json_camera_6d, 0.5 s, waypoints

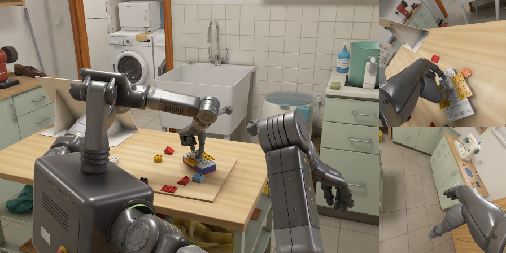R 247 168 804, 2 93 37, 87 -20 45, 96, tips 15 -12 123, 21 106 124, 4 106 125, -13 107 122, -28 104 102. L 21 94 1476, 3 93 36, 57 28 -77, 17, tips 17 -23 124, 19 -66 126, 7 -45 63, -10 -43 56, -22 -42 51. Base. Camera 687, -3 -93 -36
{"right": {"position": [0.247, 0.168, 0.804], "rotation": [-0.487, -0.310, 0.816, 0.873, -0.198, 0.446], "gripper": 0.096, "thumb": [0.015, -0.012, 0.123], "index": [0.021, 0.106, 0.124], "middle": [0.004, 0.106, 0.125], "ring": [-0.013, 0.107, 0.122], "little": [-0.028, 0.104, 0.102]}, "left": {"position": [0.021, 0.094, 1.476], "rotation": [0.823, -0.227, 0.521, 0.568, 0.280, -0.774], "gripper": 0.017, "thumb": [0.017, -0.023, 0.124], "index": [0.019, -0.066, 0.126], "middle": [0.007, -0.045, 0.063], "ring": [-0.010, -0.043, 0.056], "little": [-0.022, -0.042, 0.051]}, "base": [0.000, 0.000, 0.000]}

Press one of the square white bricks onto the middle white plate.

{"right": {"position": [0.247, 0.168, 0.804], "rotation": [-0.487, -0.310, 0.816, 0.873, -0.198, 0.446], "gripper": 0.096, "thumb": [0.015, -0.012, 0.123], "index": [0.021, 0.106, 0.124], "middle": [0.004, 0.106, 0.125], "ring": [-0.013, 0.107, 0.122], "little": [-0.028, 0.104, 0.102]}, "left": {"position": [0.021, 0.082, 1.471], "rotation": [0.825, -0.225, 0.519, 0.565, 0.281, -0.776], "gripper": 0.024, "thumb": [0.017, -0.020, 0.124], "index": [0.018, -0.073, 0.126], "middle": [0.007, -0.044, 0.068], "ring": [-0.010, -0.042, 0.060], "little": [-0.022, -0.041, 0.054]}, "base": [0.000, 0.000, 0.000]}
